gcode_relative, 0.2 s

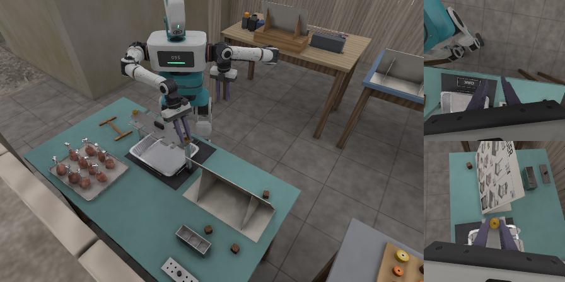R 620 100 253, 28 25 -93, 66 -75 0, 26. L 340 269 299, 0 0 -100, 30 95 0, 38. Base. Camera 1478 269 1091, -71 -4 -70, -5 100 -1

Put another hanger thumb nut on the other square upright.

T1 G91 G1 X0.0 Y0.0 Z0.0 A0.0 B0.0 C0.0 S46.3
T2 G91 G1 X0.0 Y0.0 Z0.0 A0.0 B0.0 C0.0 S46.4
